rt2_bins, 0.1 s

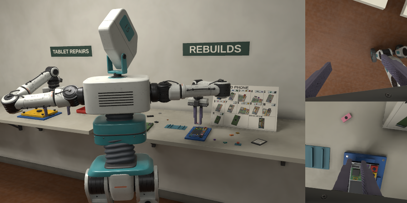R 358 -481 51, 1 0 -100, -45 -89 0, 23. L 269 409 179, 0 0 -100, 0 -100 0, 128. Base. Camera -1296 -157 616, 97 -2 -24, -2 -100 -4

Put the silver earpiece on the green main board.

0 127 127 127 128 128 129 218 128 128 128 128 128 128 0 128 128 128
